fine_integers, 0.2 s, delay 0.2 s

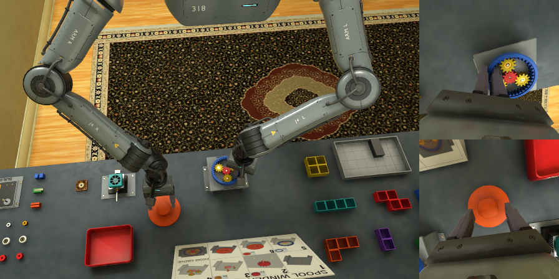R 452 -242 858, 35 0 -94, 0 -100 0, 68. L 378 38 873, 8 -3 -100, -43 -90 -1, 11. Base. Camera 768 -125 1942, -45 6 -89, 10 99 1
45184,-24166,85846,30907,18,5502,6768,37773,3758,87256,30469,-6917,1398,1105,0,0,0

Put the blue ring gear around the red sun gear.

45911,-23939,82770,30921,42,5467,2768,37742,3829,86678,30465,-6913,1394,2605,5,1,1
